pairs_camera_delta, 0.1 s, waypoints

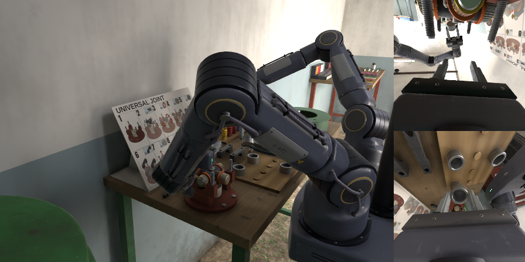R 195 20 1144, -10 95 -29, 87 -6 -49, 44. L 33 36 898, 42 -31 85, -91 -15 40, 54. Base. Camera 1375, 1 -94 -34

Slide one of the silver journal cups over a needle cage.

R: position x=-25 y=-4 z=-22 rotation rx=-11.2 ry=+6.4 rz=-1.1 grip=-10 | L: position x=+19 y=-19 z=+25 rotation rx=+0.0 ry=-5.5 rz=-2.0 | base forward=+1 left=+0 turn_left=+0.0
